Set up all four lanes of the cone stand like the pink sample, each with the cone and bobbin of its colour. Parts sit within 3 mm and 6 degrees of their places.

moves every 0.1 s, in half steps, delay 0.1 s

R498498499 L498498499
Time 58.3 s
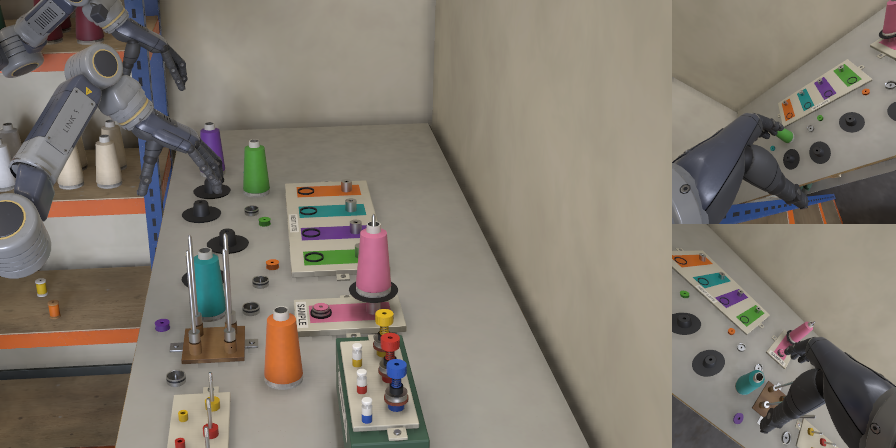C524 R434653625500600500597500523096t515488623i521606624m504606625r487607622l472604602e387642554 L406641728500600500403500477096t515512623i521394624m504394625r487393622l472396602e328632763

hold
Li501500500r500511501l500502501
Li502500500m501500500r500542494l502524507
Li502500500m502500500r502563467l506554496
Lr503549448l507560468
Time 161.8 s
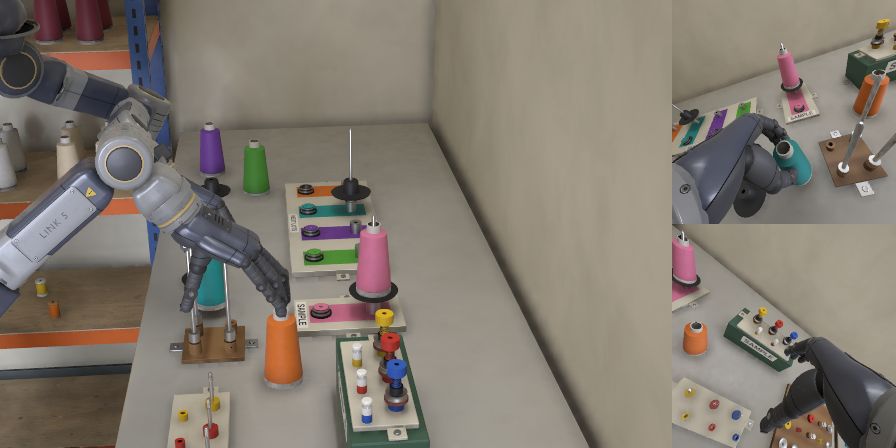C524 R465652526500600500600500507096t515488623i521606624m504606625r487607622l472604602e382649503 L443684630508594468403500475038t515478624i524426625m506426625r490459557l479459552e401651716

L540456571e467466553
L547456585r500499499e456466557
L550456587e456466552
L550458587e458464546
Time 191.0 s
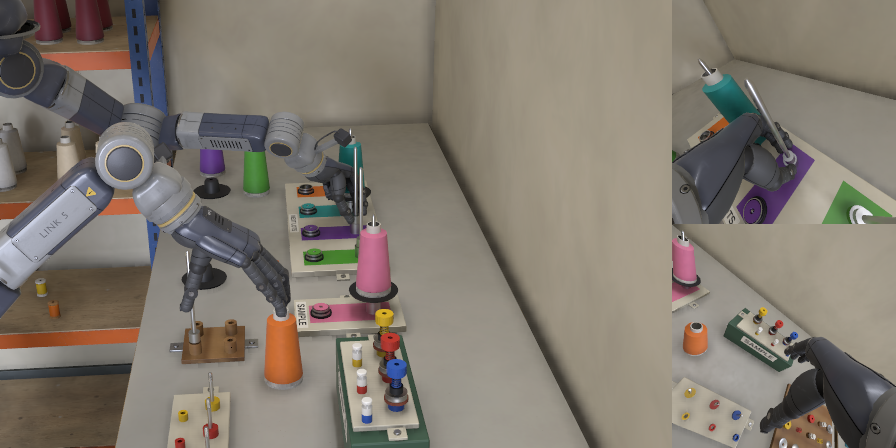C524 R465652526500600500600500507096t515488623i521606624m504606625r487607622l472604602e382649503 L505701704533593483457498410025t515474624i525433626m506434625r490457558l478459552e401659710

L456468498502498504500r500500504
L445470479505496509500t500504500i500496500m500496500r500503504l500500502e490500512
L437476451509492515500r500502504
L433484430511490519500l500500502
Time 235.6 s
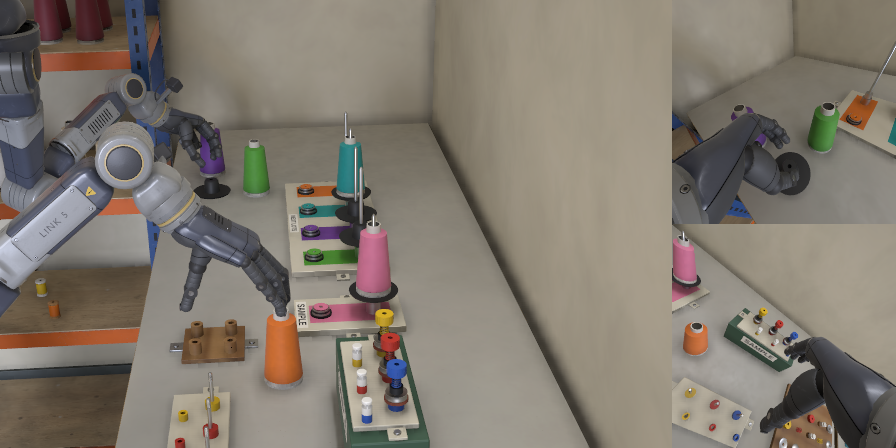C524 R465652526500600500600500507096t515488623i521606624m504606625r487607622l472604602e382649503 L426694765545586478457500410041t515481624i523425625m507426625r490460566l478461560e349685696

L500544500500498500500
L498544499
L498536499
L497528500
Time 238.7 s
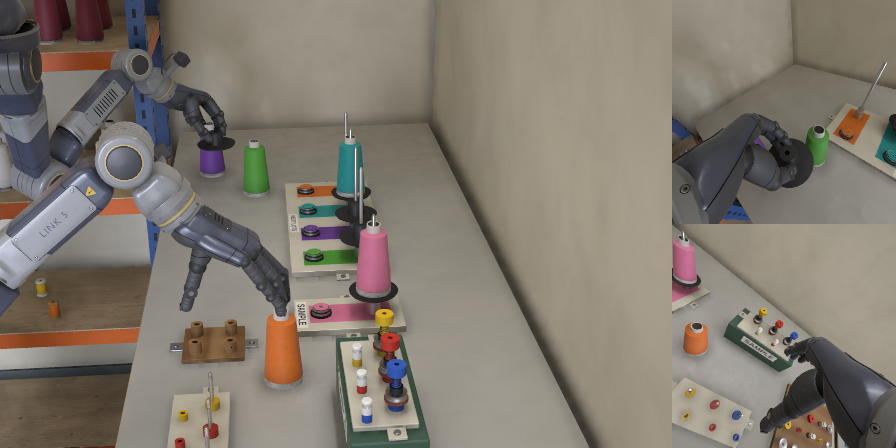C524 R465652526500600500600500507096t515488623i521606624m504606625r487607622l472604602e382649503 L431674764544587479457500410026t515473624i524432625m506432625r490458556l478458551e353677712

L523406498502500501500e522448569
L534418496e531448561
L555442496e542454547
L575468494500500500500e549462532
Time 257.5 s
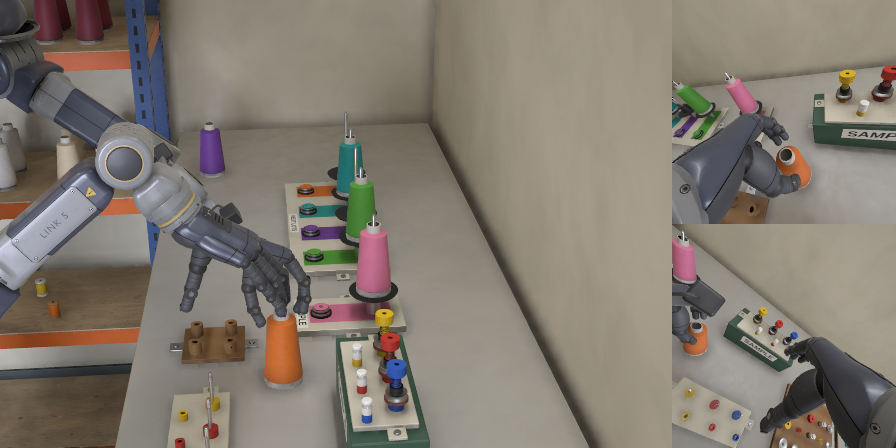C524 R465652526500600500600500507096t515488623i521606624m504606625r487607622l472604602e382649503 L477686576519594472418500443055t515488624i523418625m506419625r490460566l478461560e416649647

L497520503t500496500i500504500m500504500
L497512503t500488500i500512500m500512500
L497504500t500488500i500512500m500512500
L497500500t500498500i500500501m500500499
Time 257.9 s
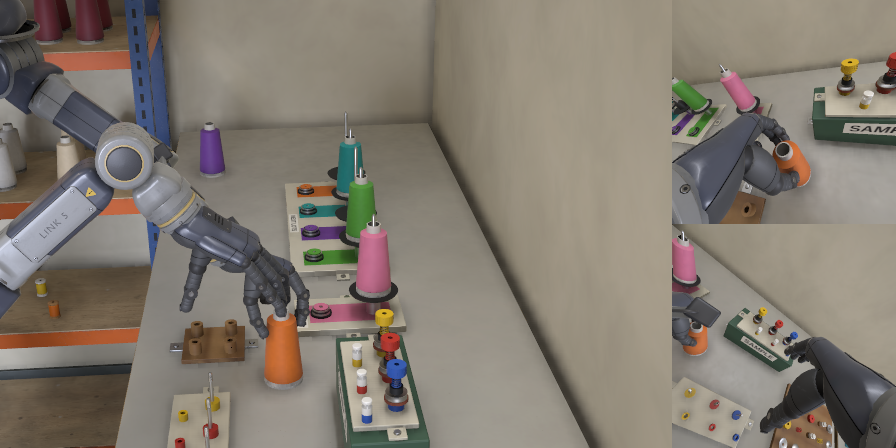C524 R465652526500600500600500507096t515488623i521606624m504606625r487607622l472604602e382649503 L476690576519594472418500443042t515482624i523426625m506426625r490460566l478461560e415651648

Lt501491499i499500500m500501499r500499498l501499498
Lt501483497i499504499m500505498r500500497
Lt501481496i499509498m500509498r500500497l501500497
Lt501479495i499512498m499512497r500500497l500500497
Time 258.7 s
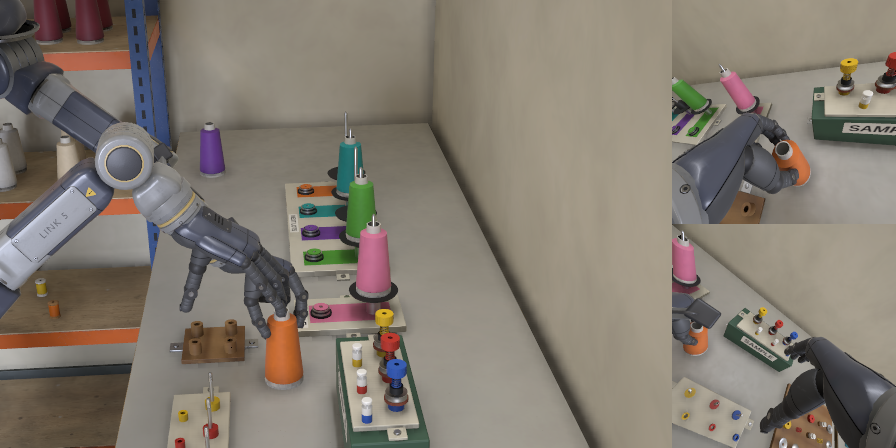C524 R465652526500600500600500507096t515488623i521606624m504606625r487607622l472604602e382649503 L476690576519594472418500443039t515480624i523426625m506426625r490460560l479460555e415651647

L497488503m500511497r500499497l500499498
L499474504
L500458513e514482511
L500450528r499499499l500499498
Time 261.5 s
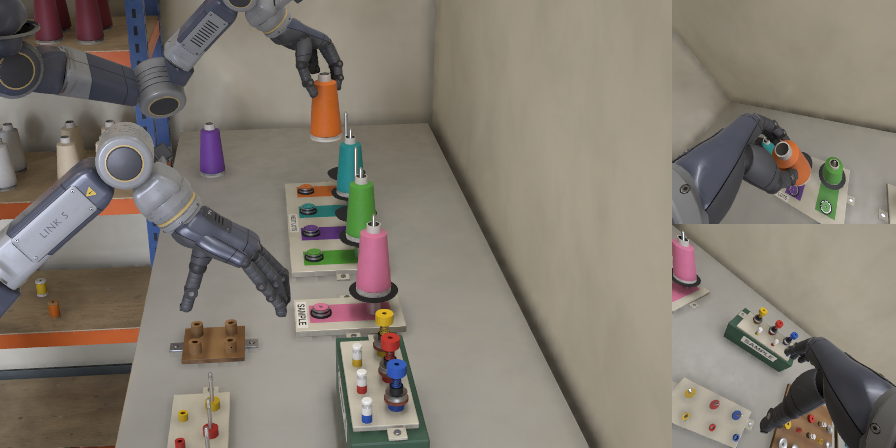C524 R465652526500600500600500507096t515488623i521606624m504606625r487607622l472604602e382649503 L493633699525594477434499425039t514480624i523426625m506426625r490457556l478458551e410638715

L511502604500494500500
L511502604500494500500e480488528
L511502604501494498500e481486526
L510500606501494498500e485484521
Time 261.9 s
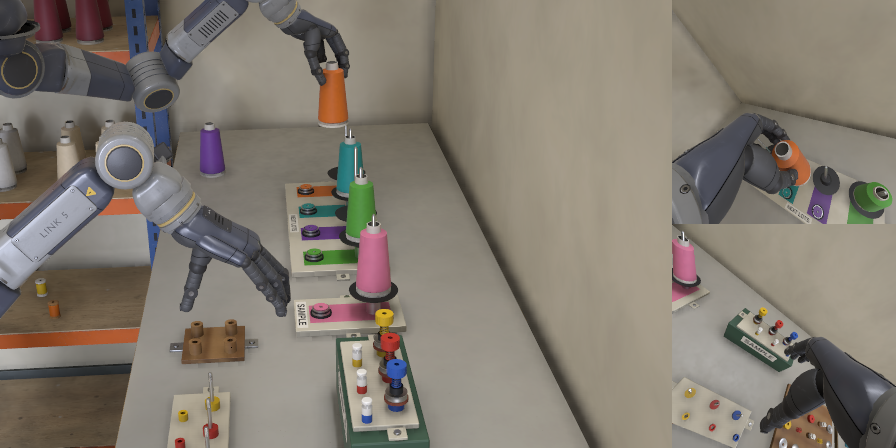C524 R465652526500600500600500507096t515488623i521606624m504606625r487607622l472604602e382649503 L496633719526594478436499423039t514480624i523426625m506426625r490457556l478458551e407637720

L511502604498494499500e491478518
L511502604501494498500
L509502603501494498500
L509504597501494498500
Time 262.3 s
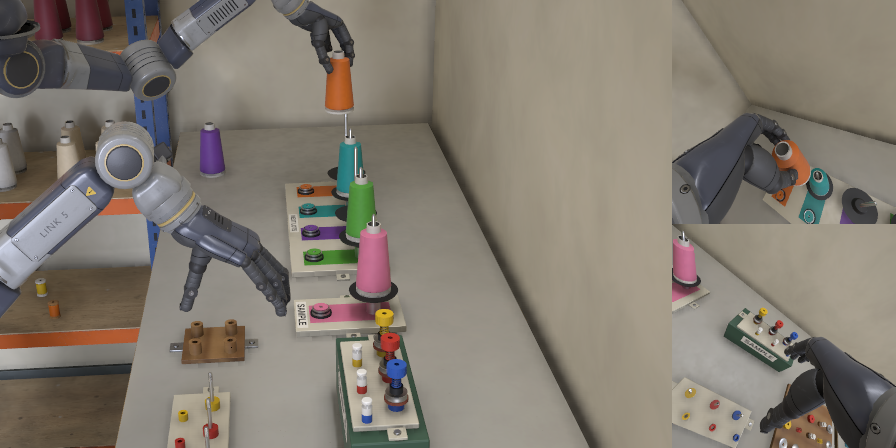C524 R465652526500600500600500507096t515488623i521606624m504606625r487607622l472604602e382649503 L499634743527594479440499420039t514480624i523426625m506426625r490457556l478458551e404632724

L508520579501494498500
L506538556
L503558528
L501576508
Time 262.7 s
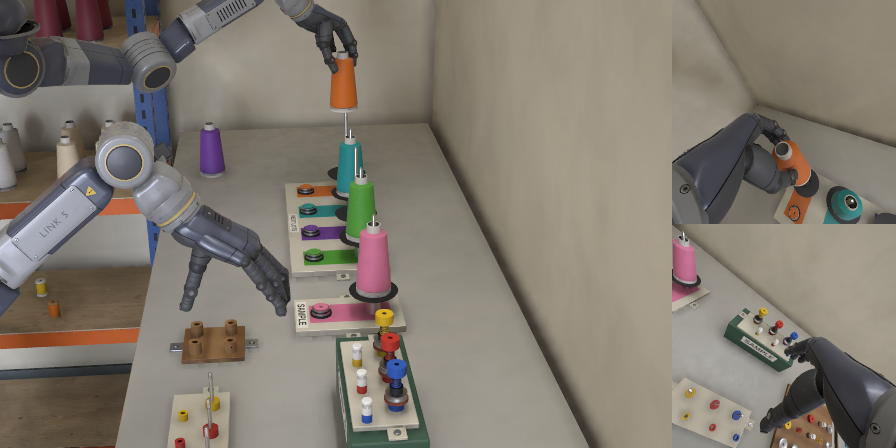C524 R465652526500600500600500507096t515488623i521606624m504606625r487607622l472604602e382649503 L501641759528594480442499419039t514480624i523426625m506426625r490457556l478458551e404628725

L498584499e484548497
L497582497500498500500
L497572497
L497560497
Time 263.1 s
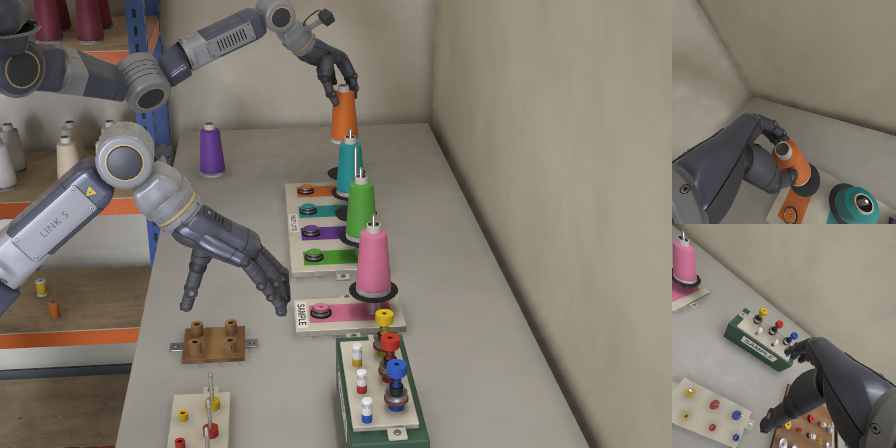C524 R465652526500600500600500507096t515488623i521606624m504606625r487607622l472604602e382649503 L501660759528594480443499418039t514480624i523426625m506426625r490457556l478458551e401638725

L498538499
L498516499
L497504497
hold
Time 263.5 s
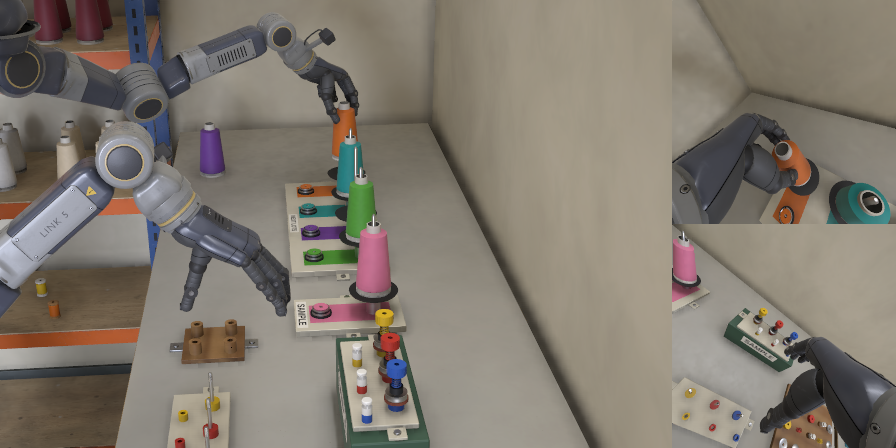C524 R465652526500600500600500507096t515488623i521606624m504606625r487607622l472604602e382649503 L501667759528594480443499418039t514480624i523426625m506426625r490457556l478458551e400643723

hold
L497496500
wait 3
Lt502479495
hold
L497496497
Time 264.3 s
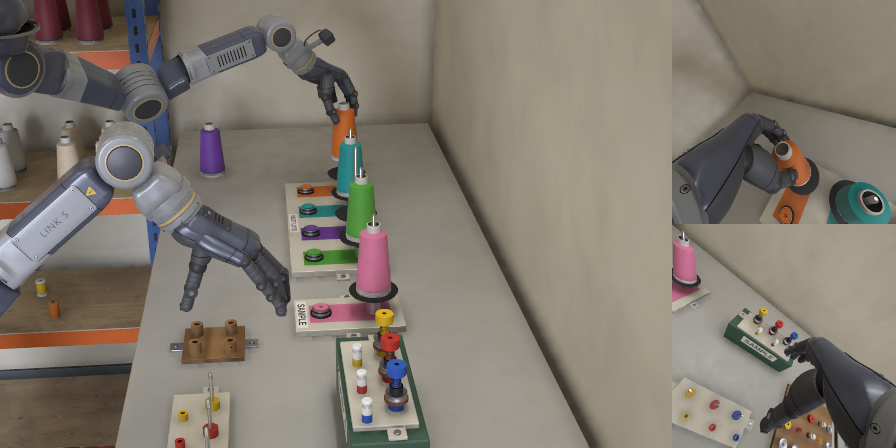C524 R465652526500600500600500507096t515488623i521606624m504606625r487607622l472604602e382649503 L501667759528594480443499418039t514480624i523426625m506426625r490457556l478458551e400643723

hold
hold
hold
L500504497
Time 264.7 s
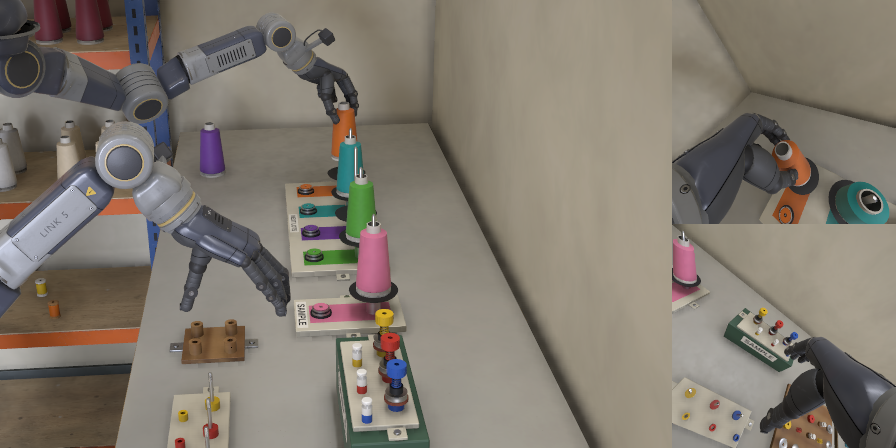C524 R465652526500600500600500507096t515488623i521606624m504606625r487607622l472604602e382649503 L501667759528594480443499418039t514480624i523426625m506426625r490457556l478458551e400644723

L504510495503500500500
L504516495
L500520497
L498524499
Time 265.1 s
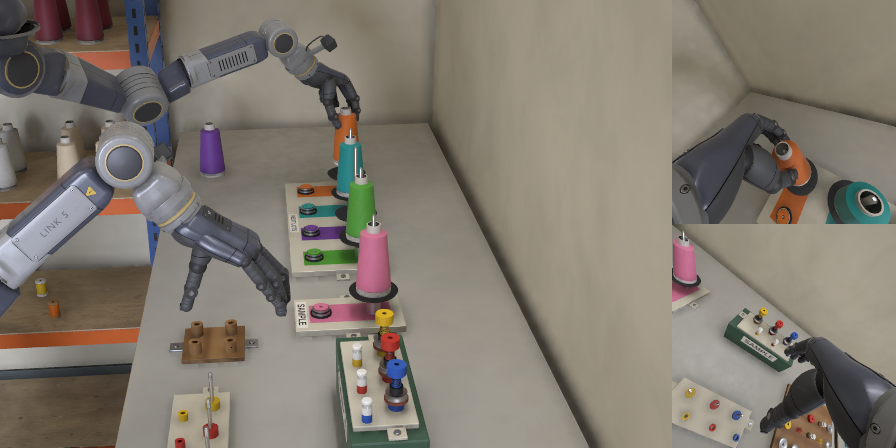C524 R465652526500600500600500507096t515488623i521606624m504606625r487607622l472604602e382649503 L502670758528594481443500418039t514480624i523426625m506426625r490457556l478458551e400644723

L498526499
L497520500
L497512500
hold
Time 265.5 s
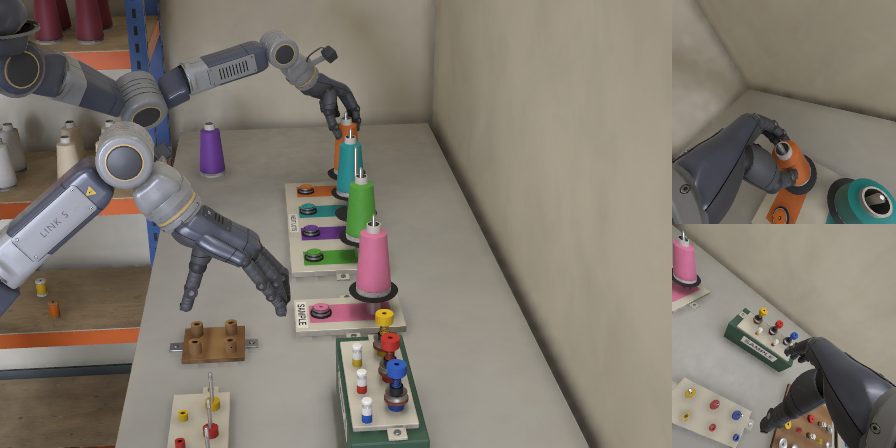C524 R465652526500600500600500507096t515488623i521606624m504606625r487607622l472604602e382649503 L502676758528594481443500418039t514480624i523426625m506426625r490457556l478458551e399647722

hold
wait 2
L497500500t501489498i500506499m500505499
Lt499500500i500501500m500501500
L497502497t500501500i500498500m500499500
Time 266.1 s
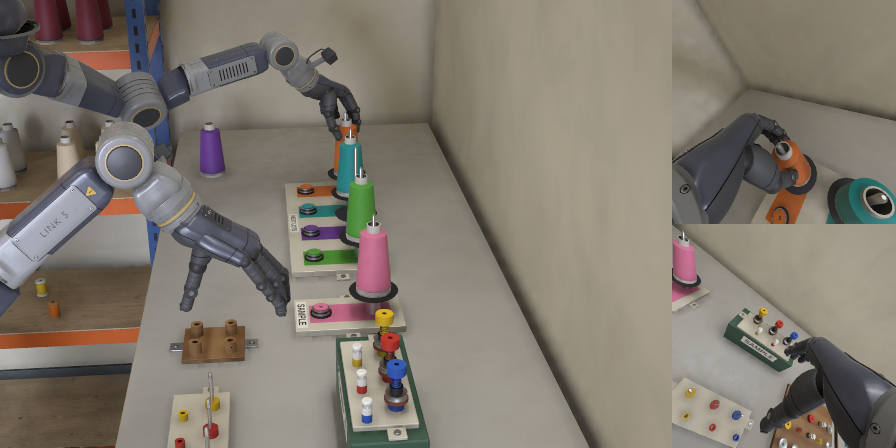C524 R465652526500600500600500507096t515488623i521606624m504606625r487607622l472604602e382649503 L502676758528594481443501418040t514480624i523426625m506426625r490457556l478458551e399647721

Lt500502500i500497500m500497500
Lt500503500i500496500m500496500
L497498500t500500499i500499500m500499500
L497482500t500505500i500496500m500496500r500502502l500501502
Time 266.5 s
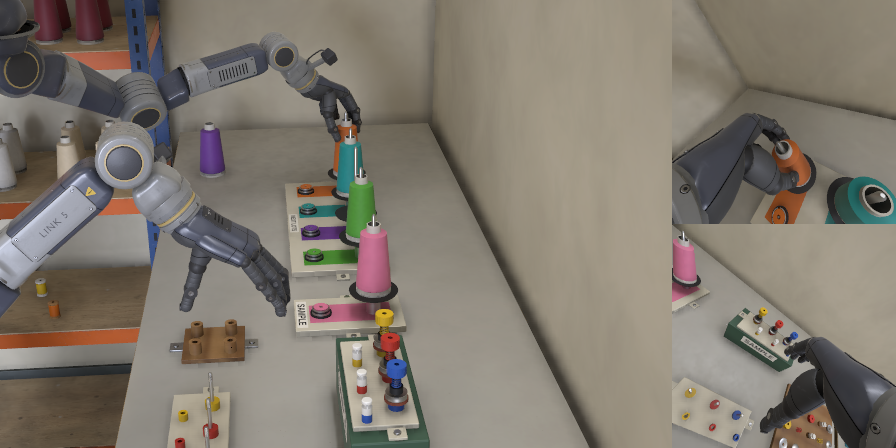C524 R465652526500600500600500507096t515488623i521606624m504606625r487607622l472604602e382649503 L502677758528594481443500418047t514484625i523423626m506422625r490457556l478458551e399647721

L497464500r500501504l500501503
L497448500r500503504l501502506
L493440502t501501500r500501505l500501504
L475446508500494500500r500500504l500500502e491482518
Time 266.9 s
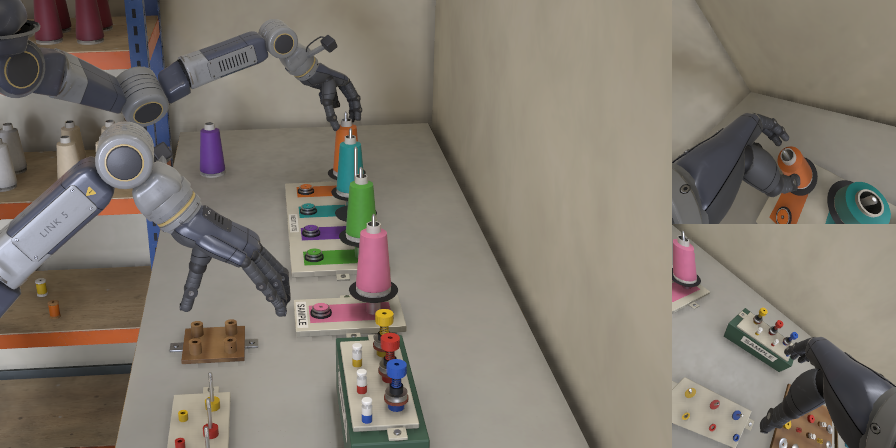C524 R465652526500600500600500507096t515488623i521606624m504606625r487607622l472604602e382649503 L502668758528594481443501418054t514488625i523419626m506419625r490459560l478460555e400645722

L454458519500486500500t501501500i500499500m500499500r500500504l500500502e477496522
L429474530500480500500t500501500r500500502
L410486538500474500500r500500502
L402490542500470500500r500500502l501500501
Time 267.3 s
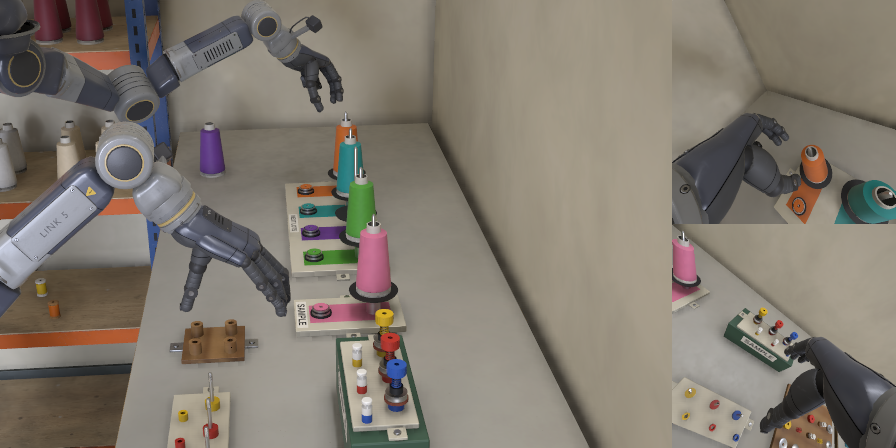C524 R465652526500600500600500507096t515488623i521606624m504606625r487607622l472604602e381649503 L490661764530594485453501412055t515488625i523419626m506418625r490460564l478460558e394645726

L401492543499470502500l501500501
L399496542499470502500
L399500542498470499500l500501501e448526510
L402510542498470499500e447526506
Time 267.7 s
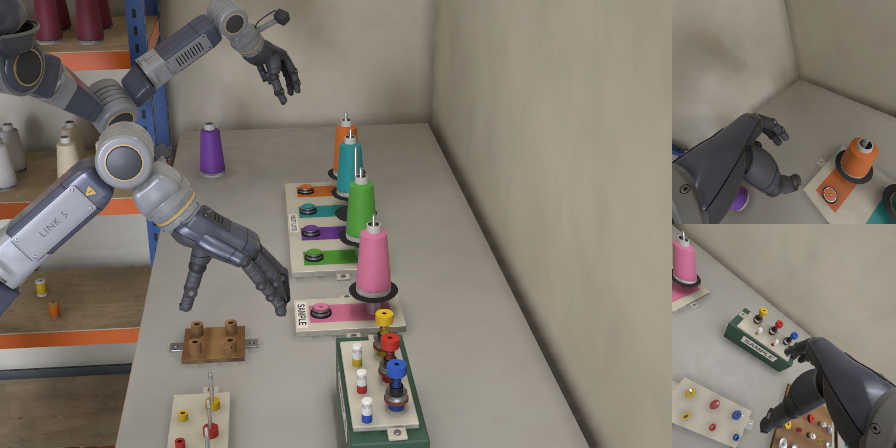C524 R465652526500600500600500507096t515488623i521606624m504606625r487607622l472604602e382649503 L465659774534594493478501402055t515488625i523419626m506418625r490460566l479461559e379654729

L404520543499470502500
L405530541499470502500
L406534540500470500500
L406534540500470500500
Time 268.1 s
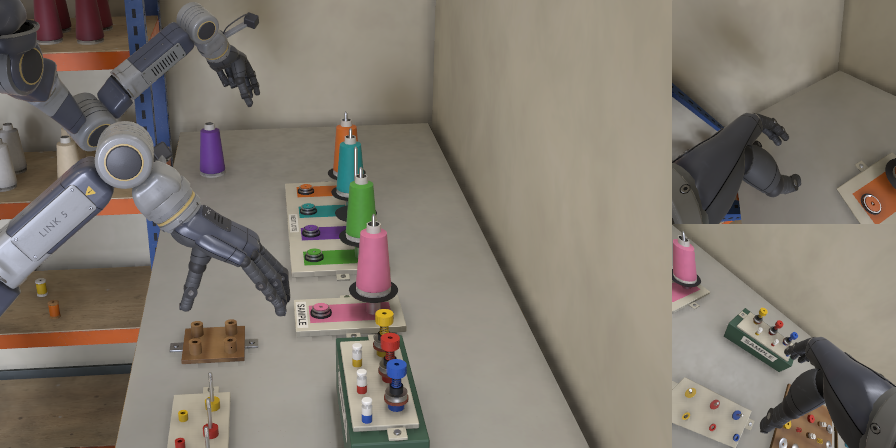C524 R465652526500600500600500507096t515488623i521606624m504606625r487607622l472604602e382649503 L444665784535594501501500400055t515488625i523418626m506418625r490460566l478461559e369662727

L407534538500470500500e457528486
L415532535500474500500
L429526530500478500500
L455516520499484502500
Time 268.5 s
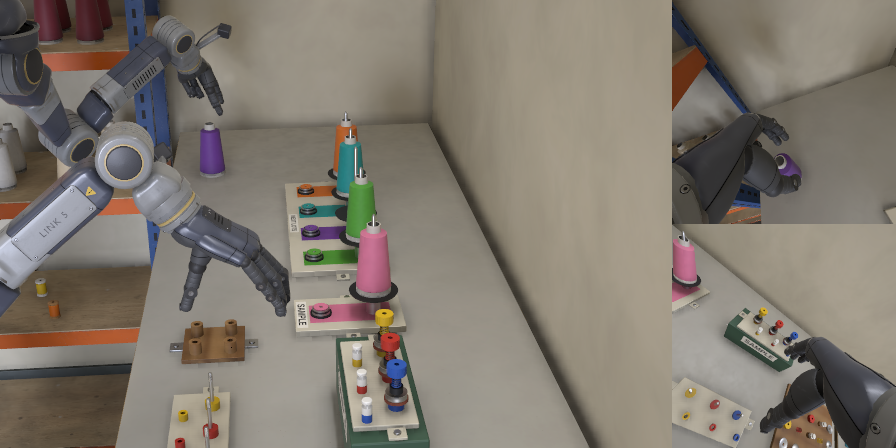C524 R465652526500600500600500507096t515488623i521606624m504606625r487607622l472604602e382649503 L428672792534594507520500402055t515488625i523418626m506418625r490460566l478461559e362667725

L477508510
L490502502502498501500
hold
L500498497500500500500
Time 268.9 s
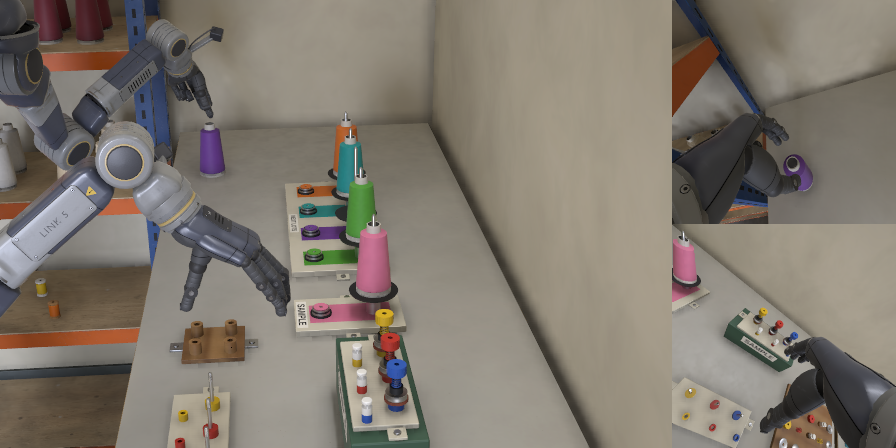C524 R465652526500600500600500507096t515488623i521606624m504606625r487607622l472604602e382649503 L423674794533594509525500403055t515488625i523418626m506418625r490460566l478461559e359668723

hold
hold
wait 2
L499514502
L499528502
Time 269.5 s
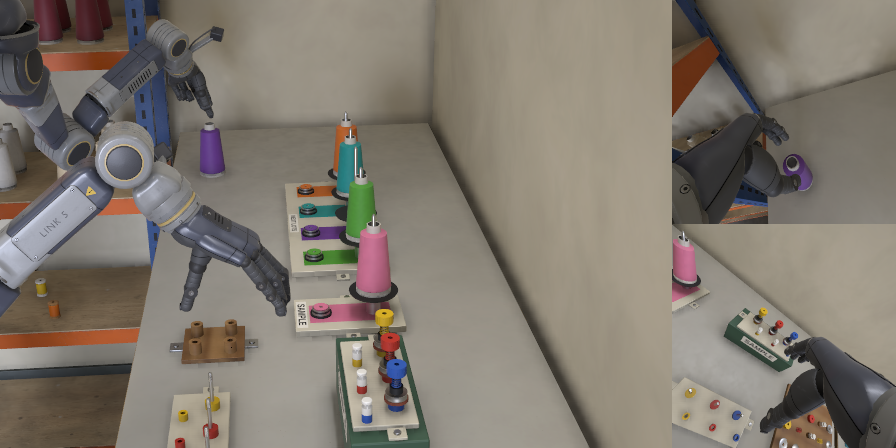C524 R465652526500600500600500507096t515488623i521606624m504606625r487607622l472604602e382649503 L423674794533594509525500403055t515488625i523418626m506418625r490460566l478461559e360668723

L497540500
L497544500
L497544500e491512485
L497538500
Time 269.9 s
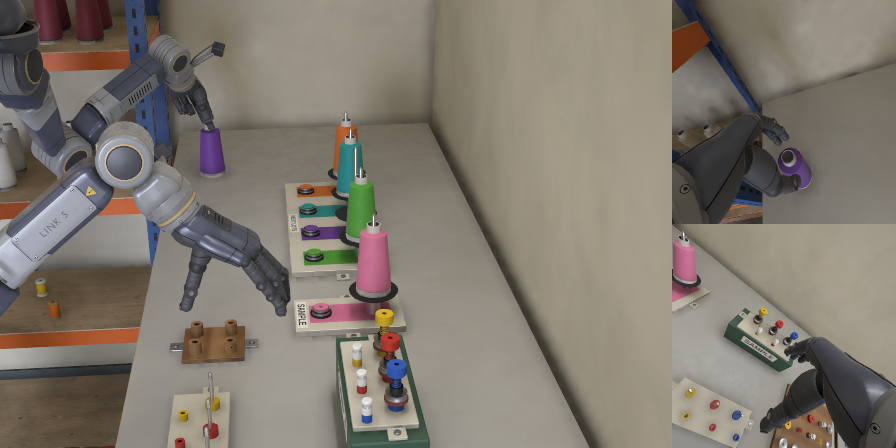C524 R465652526500600500600500507096t515488623i521606624m504606625r487607622l472604602e382649503 L423683794533594509525500403055t515488625i523418626m506418625r490460566l478461559e359672720

L497530500
L498522499t500496500i500504500m500504500
L498512499t500488500i500512500m500512500
L498504499t500488500i500512500m500512500
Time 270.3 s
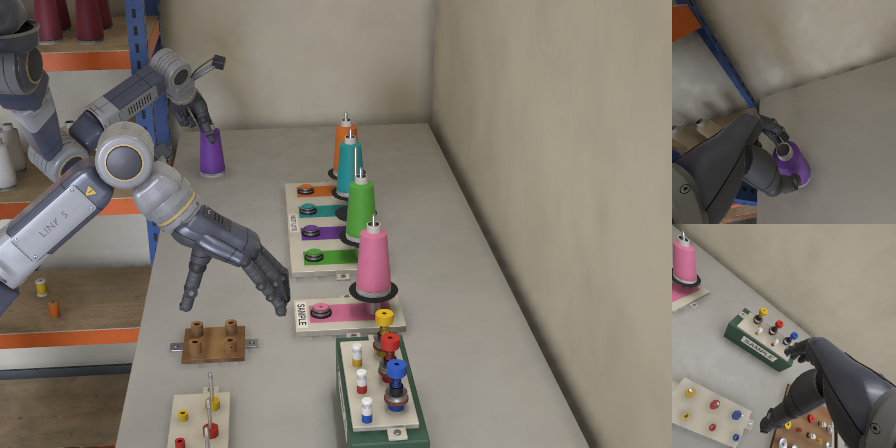C524 R465652526500600500600500507096t515488623i521606624m504606625r487607622l472604602e382649503 L423689794533594509525500403051t515486625i523421626m506421625r490460566l478461559e357674717

Lt500498500i500501500m500501500
L498500499t500493498i500501499m500501498r500500498l501499499
Lt501485496i499505498m500505497r500500497l501500497
Lt501480495i499510498m500509497r500500497l501500497
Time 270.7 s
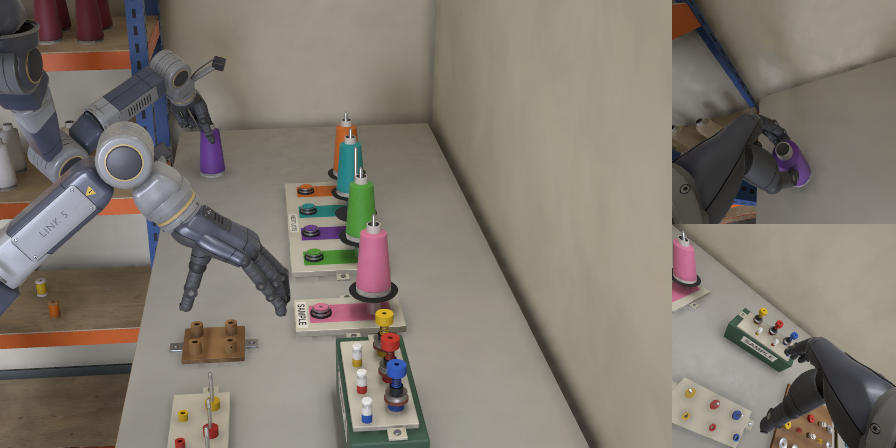C524 R465652526500600500600500507096t515488623i521606624m504606625r487607622l472604602e382649503 L423690794533594509525500403040t515480624i524425625m506425625r490460565l479461559e357674717

Lt501482496r500500497l501500497
Lt502481496i499512498m500512497r500500497
Lr500500497l500500498
Lt502480496i499511498r500500497l500500498
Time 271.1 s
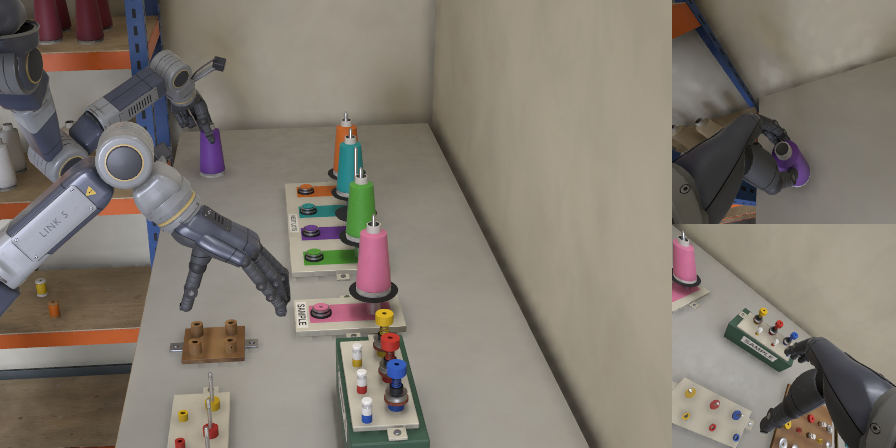C524 R465652526500600500600500507096t515488623i521606624m504606625r487607622l472604602e382649503 L423690794533594509525500403038t515480624i524427625m506426625r490460561l479461555e357674717

L497496500l500500498
L498486499m500510498r500499497l500499498
L500474497
L509460489500504500500
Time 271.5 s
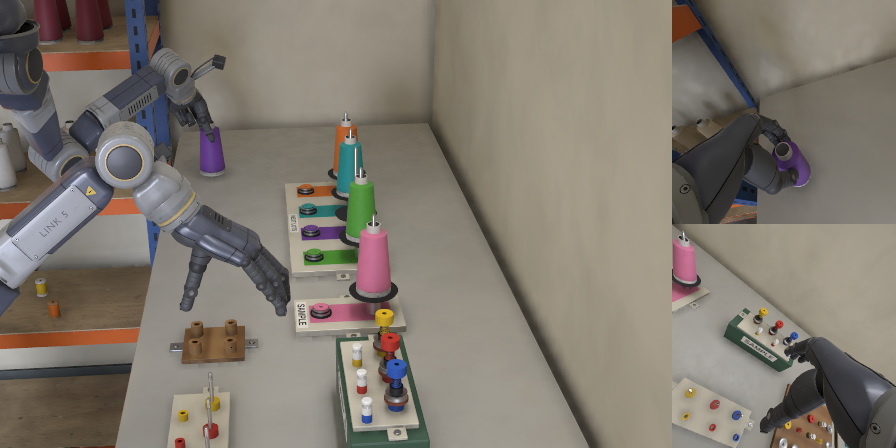C524 R465652526500600500600500507096t515488623i521606624m504606625r487607622l472604602e382649503 L423687794533594509525500403038t515480624i524427625m506426625r490459558l479460552e358673718

L518452478500508500500r499499499l500499499
L537452458500514500500
L555454439500520500500e517488511
L562458429500524500500r500499499l500499499e521488512
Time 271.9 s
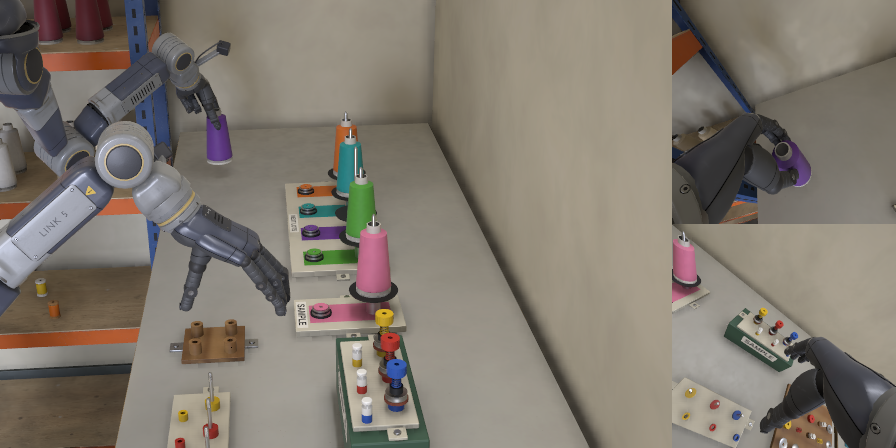C524 R465652526500600500600500507096t515488623i521606624m504606625r487607622l472604602e382649503 L432677785534594505515500401038t515480624i524427625m506426625r490458557l478459551e361671720

L565458426500524500500e527488511
L566458425500524500500e532484511
L565458426498526499500e535482510
L565458426498526499500e540478511
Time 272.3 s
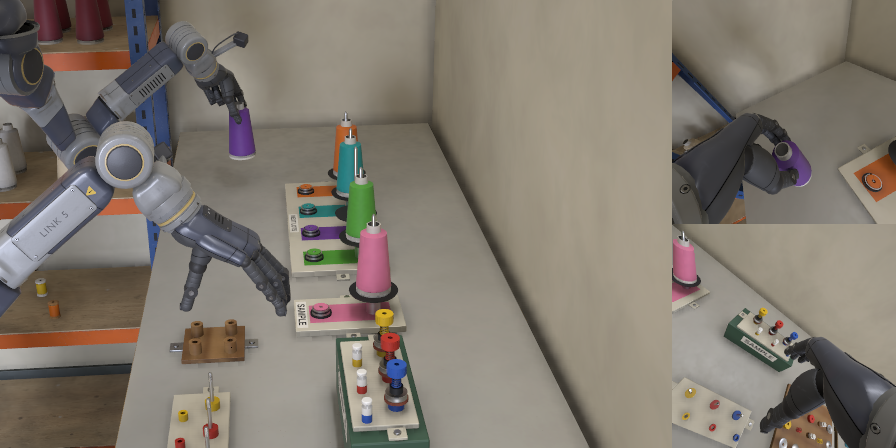C524 R465652526500600500600500507096t515488623i521606624m504606625r487607622l472604602e382649503 L445670770534594500498500400038t515480624i524427625m506426625r490458556l478458551e366669722

L565458426500524500500
L566458428500524500500
L566458428498526499500
L565458426498526499500
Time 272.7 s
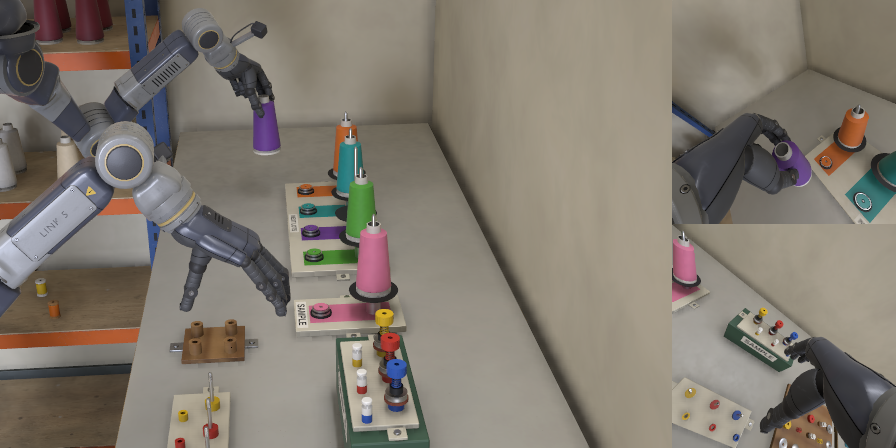C524 R465652526500600500600500507096t515488623i521606624m504606625r487607622l472604602e382649503 L460661754533594493479500402038t515480624i524427625m506426625r490458556l478458551e375663724

L565456426500524500500e553464504
L566458428500524500500e554460503
L566458428500524500500e555460496
L565458426501524498500
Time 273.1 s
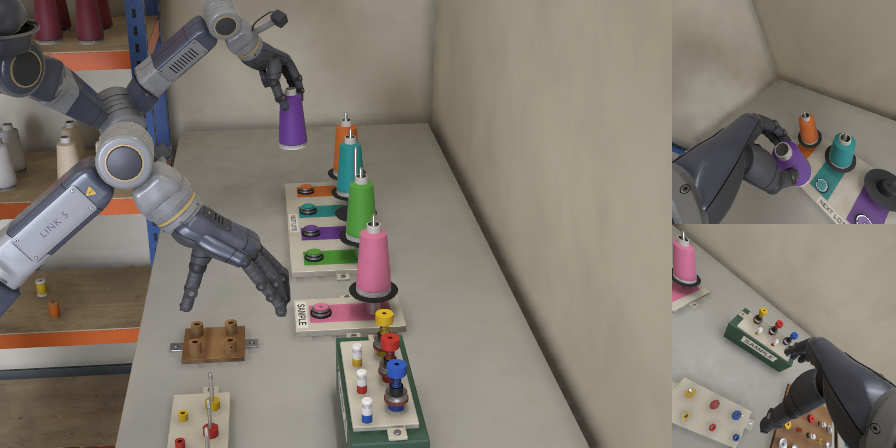C524 R465652526500600500600500507096t515488623i521606624m504606625r487607622l472604602e382649503 L478651735531594486459500409038t515480624i524427625m506426625r490458556l478458551e391653724

L565458426500526497500
L566458428498526499500
L565456429500524500500
L563458428500524500500
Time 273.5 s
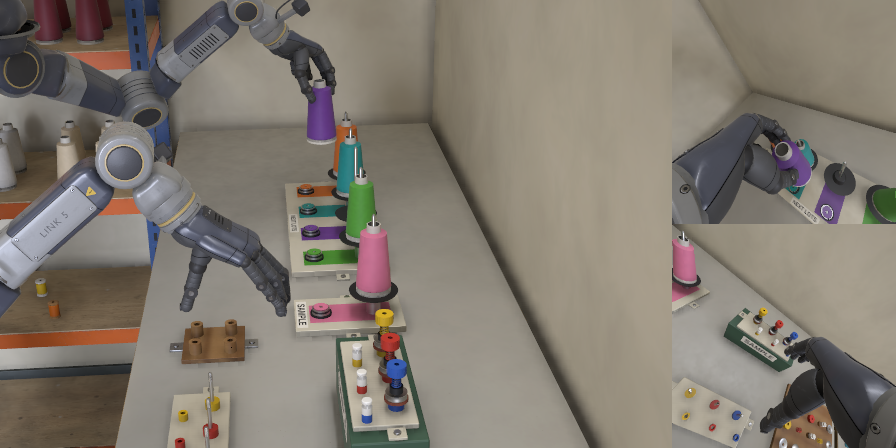C524 R465652526500600500600500507096t515488623i521606624m504606625r487607622l472604602e382649503 L491643720528594481443500418038t515480624i524427625m506426625r490458556l478458551e400646721

L562462429500524497500e548454472
L553480440500520497500e536466475
L538506456500516500500
L520542475
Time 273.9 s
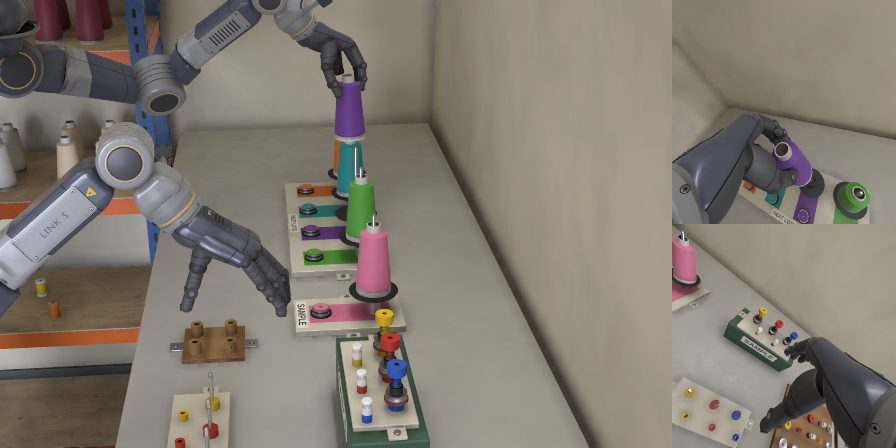C524 R465652526500600500600500507096t515488623i521606624m504606625r487607622l472604602e382649503 L504637706524594476431500428038t515480624i524427625m506426625r490458556l478458551e411637715

L506570492500502497500
L499584502
L496584505
L496578502e478540498
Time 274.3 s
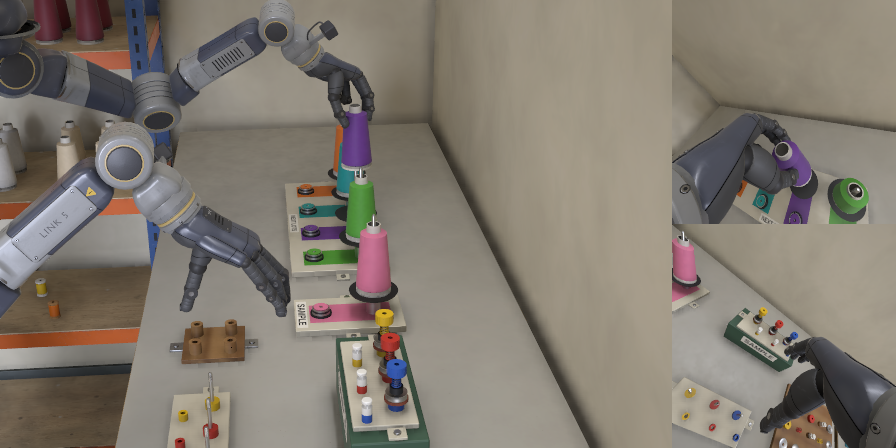C524 R465652526500600500600500507096t515488623i521606624m504606625r487607622l472604602e381649503 L506653704524594476429500430038t515480624i524427625m506426625r490458556l478458551e409645712

L497566500
L497540500
L497518500
hold
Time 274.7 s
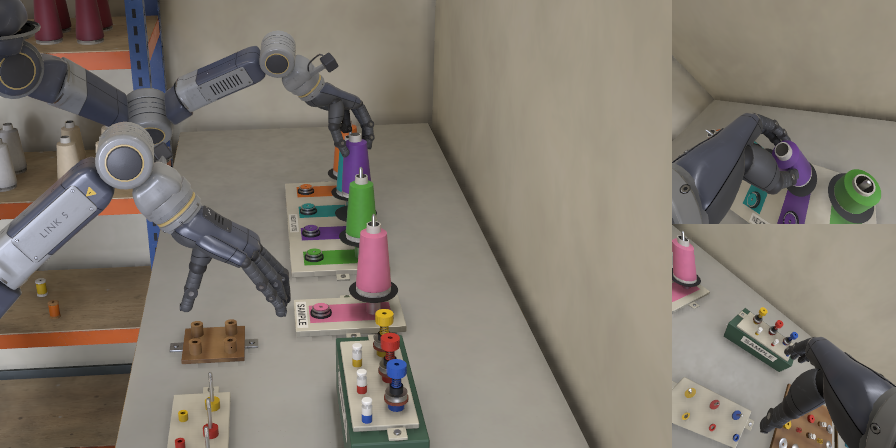C524 R465652526500600500600500507096t515488623i521606624m504606625r487607622l472604602e382649503 L506666703524594476429500430038t515480624i524427625m506426625r490458556l478458551e405653711

hold
hold
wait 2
L497502500502500501500
L496508502
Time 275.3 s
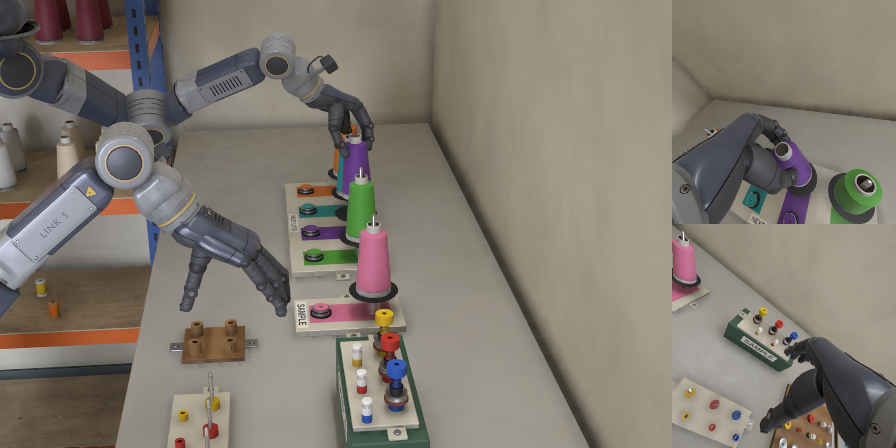C524 R465652526500600500600500507096t515488623i521606624m504606625r487607622l472604602e382649503 L506666703524594476429500430038t515480624i524427625m506426625r490458556l478458551e404653711

L496514502502500501500
L497518503502500501500
L499520502
L497522500
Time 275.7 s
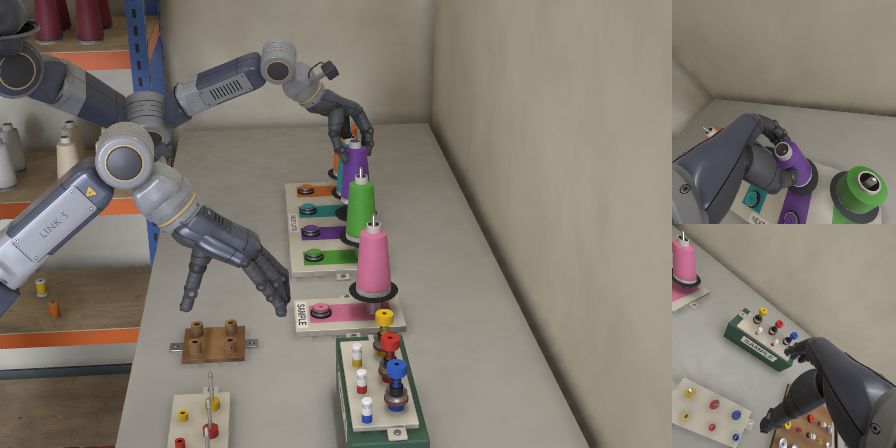C524 R465652526500600500600500507096t515488623i521606624m504606625r487607622l472604602e382649503 L506669704523595477429500430038t515480624i524427625m506426625r490458556l478458551e404654711

L497522500
L496520502
L497516500
L497510500
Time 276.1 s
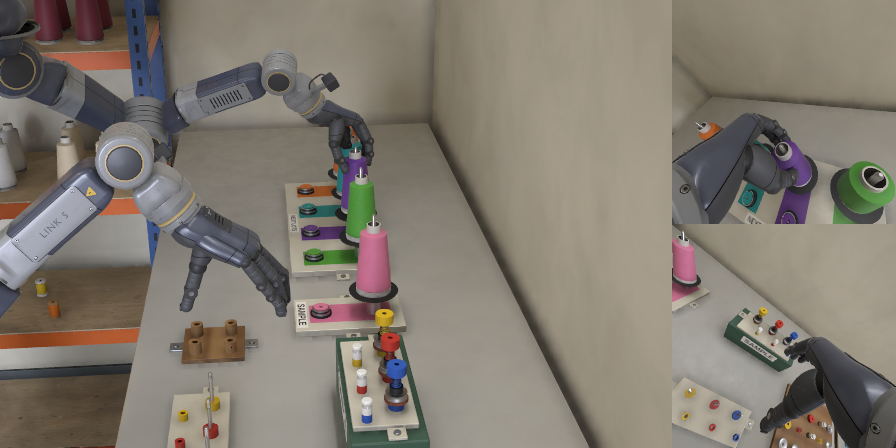C524 R465652526500600500600500507096t515488623i521606624m504606625r487607622l472604602e382649503 L506675704523595477429500430038t515480624i524427625m506426625r490458556l478458551e403656710

hold
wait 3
L499498502
L497500503
hold
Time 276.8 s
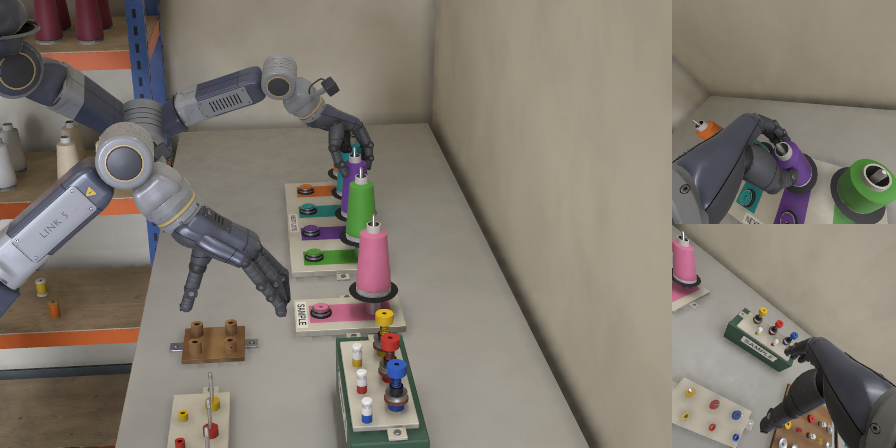C524 R465652526500600500600500507096t515488623i521606624m504606625r487607622l472604602e382649503 L506676704523595477429500430038t515480624i524427625m506426625r490458556l478458551e402657710

hold
hold
L499502502t501489498i499505499m500505498
Lt499500500i500501500m500501500
Lt500501500i500499500m500498500
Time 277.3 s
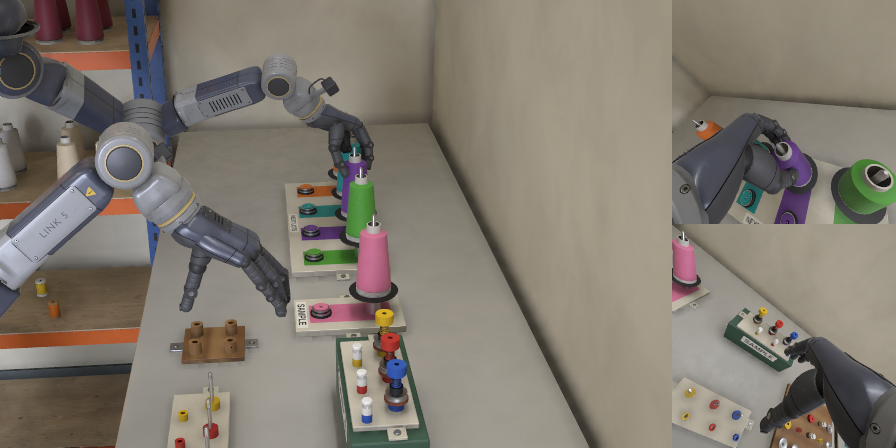C524 R465652526500600500600500507096t515488623i521606624m504606625r487607622l472604602e382649503 L506676704523594477429500430039t516480624i524427625m506426625r490458556l478458551e402657710

Lt500502500i500497500m500497500
Lt500503500i500496500m500496500
L498498499t500501500i500499500m500499500
L498482499t500505500i500496500m500496500r500502502l500501501
L497464500r500502506l501502505
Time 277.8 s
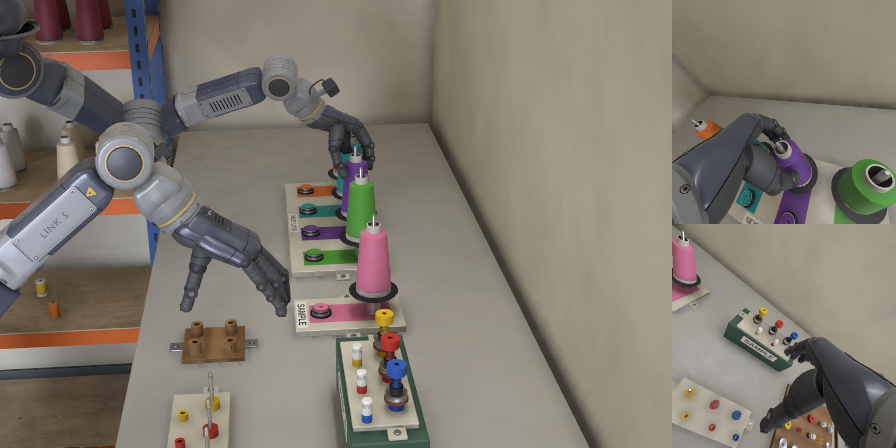C524 R465652526500600500600500507096t515488623i521606624m504606625r487607622l472604602e382649503 L506676704523595477429500430046t515484624i524423625m506422625r490458556l478458551e403657710

L496450502l500501504e515472510
L494440501t500501500i499498500l501502504
L477438500r500500502l501502503
L457440496r500500502l501501503
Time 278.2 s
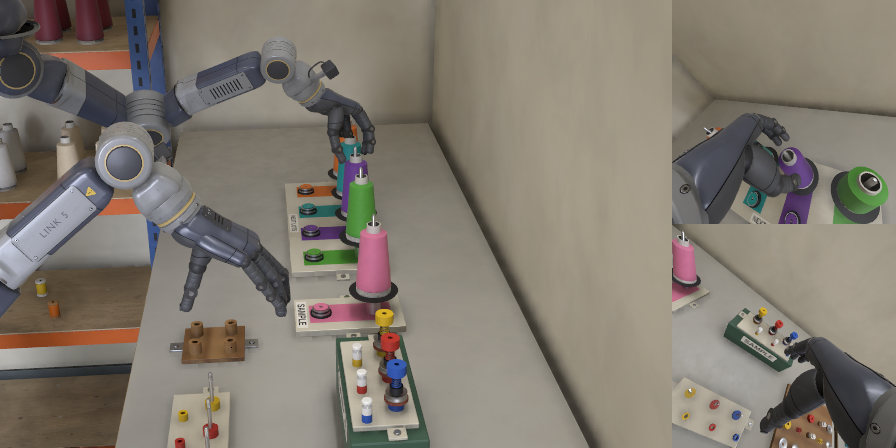C524 R465652526500600500600500507096t515488623i521606624m504606625r487607622l472604602e382649503 L506667704523595477429501430053t515487624i524420625m506419625r490460562l478460555e404653712

L433444497r500500502
L414450498r500500502
L414456495r500500502l500500501e474506523
L424464495l500500501
